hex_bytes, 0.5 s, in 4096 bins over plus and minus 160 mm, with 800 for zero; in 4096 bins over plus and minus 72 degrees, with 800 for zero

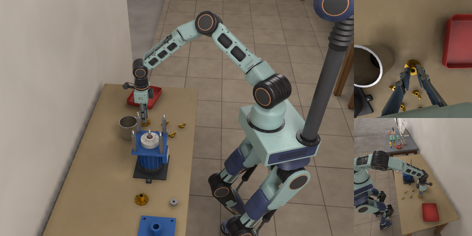R -158 1174 1328, 1 100 0, 9 -1 100, 21. Base. Camera 1212, 0 66 75, 100 0 0

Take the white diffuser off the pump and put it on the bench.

800800800800800800B8F800800800
